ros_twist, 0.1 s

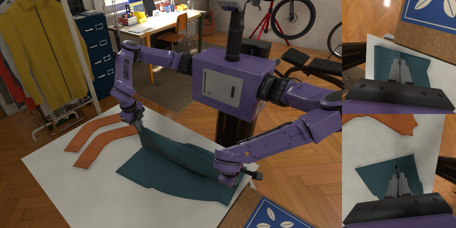R 471 -199 957, -22 0 -98, -97 -8 22, 6. L 400 231 867, -40 1 -92, 92 7 -40, 6. Base. Camera 904 400 1567, -58 -54 -60, -65 76 -5

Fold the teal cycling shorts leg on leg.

right_twist: {linear: {x: 0.065, y: 0.009, z: -0.067}, angular: {x: -0.07, y: 0.10, z: 0.00}}
right_gripper: {position: 0.005}
left_twist: {linear: {x: 0.036, y: 0.006, z: -0.037}, angular: {x: -0.01, y: 0.16, z: 0.01}}
left_gripper: {position: 0.007}
cmd_vel: {linear: {x: 0.000, y: 0.000}, angular: {z: 0.00}}
